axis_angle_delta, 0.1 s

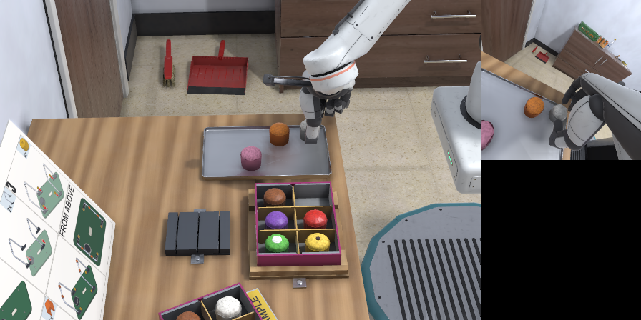R 477 24 30, 5 -3 -100, -13 -99 2, 28, tips 23 32 155, 23 101 156, 9 62 105, -14 57 94, -30 56 85. Camera 620 1340 1051, 1 -76 -64, -100 1 -2

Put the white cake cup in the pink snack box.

position: 0.0 0.0 0.0; rotation: 0.88 -0.41 0.26 0.1; gripper: 2.7; thumb: 0.0 0.3 0.0; index: 0.0 -0.1 0.0; middle: 0.0 0.0 0.0; ring: 0.0 0.0 -0.1; little: 0.0 0.0 0.0
